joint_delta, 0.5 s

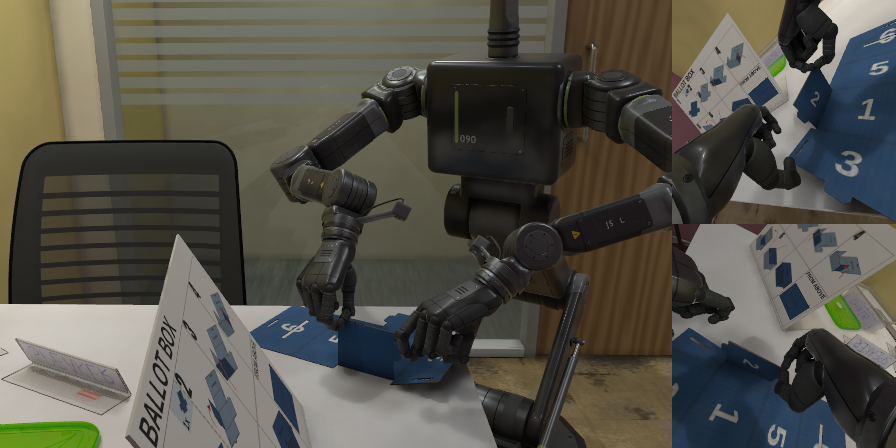R joints 66 21 -68 85 34 -68 60, 596 -29 64, -1 15 -99, 100 6 0, 0, tips 18 38 105, 20 51 105, 6 45 63, -10 43 56, -22 42 51. L joints 77 43 -94 91 49 -26 30, 590 123 46, 21 -12 -97, -76 60 -24, 26, tips 19 -19 106, 16 -76 108, 6 -44 74, -10 -40 66, -22 -39 60. Torso joints 222. Base. Camera 1323 463 483, -79 -54 -27, -56 83 0

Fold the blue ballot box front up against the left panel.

R498498497497499500501500t502513494i503486490m500499501r500500500l501499501 L437479532469428529524501t498502501m500500500r500500500l500500500 B500500500
